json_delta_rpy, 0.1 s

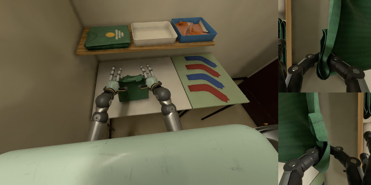R 558 -97 1076, 88 26 -39, 41 0 91, 0, tips 0 -11 146, 23 78 145, 0 8 147, -23 78 145. L 555 85 1075, 88 -26 -39, -41 1 -91, 0, tips 0 9 146, 23 -78 145, 0 -9 148, -23 -87 142. Base. Head -6 59. Camera 119 -7 1604, 51 -6 -86, -11 -99 0

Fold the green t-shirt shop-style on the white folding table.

{"right": {"position": {"x": 5.9, "y": 0.4, "z": -4.2}, "rotation": {"roll": 0.1, "pitch": 1.0, "yaw": 0.0}}, "left": {"position": {"x": 5.9, "y": 0.3, "z": -4.3}, "rotation": {"roll": 0.1, "pitch": 1.0, "yaw": 0.0}}}
